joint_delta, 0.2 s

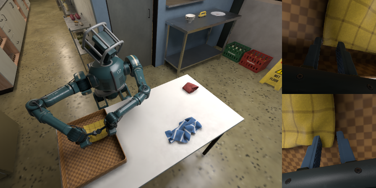R joints 116 63 -123 102 -67 85 123, 402 -321 838, -23 12 -97, 97 1 -23, 28. L joints 85 -12 -84 62 99 -84 -18, 409 -186 837, -22 -24 -95, -98 4 21, 28. Torso joints 264. Base. Camera 932 -181 1700, -61 32 -72, 49 87 -4

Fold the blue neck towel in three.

R536496516499524542511500 L544507511507536479509500 T499 B500500500
